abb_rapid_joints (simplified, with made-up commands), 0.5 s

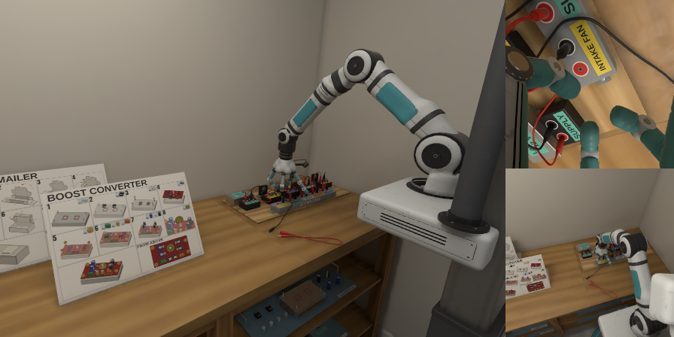R joints -2 44 93 -6 38 -90, 662 12 129, 10 -6 -99, -12 99 -7, 36, tips 0 -26 132, 111 -36 131, 16 21 132, -15 21 132, -113 -37 129. Torso joints 814. Base. Camera -201 865 570, 76 -59 -28, -61 -79 4
MoveAbsJ [-2.5,43.6,93.4,-5.7,37.7,-90.0], v10, fine, tool0;
g_MoveTo 36.4;
Set_thumb [0.0,-26.2,132.2];
Set_index [111.2,-35.9,130.8];
Set_middle [15.8,21.4,132.4];
Set_ring [-15.3,20.9,132.2];
Set_little [-112.8,-36.7,129.2];
Set_torso [813.9];
Set_base [0.0,0.0,0.0];

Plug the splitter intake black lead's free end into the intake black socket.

MoveAbsJ [-10.3,41.5,100.1,-3.5,36.9,-34.5], v200, fine, tool0;
g_MoveTo 22.3;
Set_thumb [0.0,-19.2,130.7];
Set_index [111.7,-36.4,129.7];
Set_middle [11.5,16.3,131.0];
Set_ring [-11.7,16.2,130.7];
Set_little [-111.1,-35.8,130.5];
Set_base [0.0,0.1,0.0];
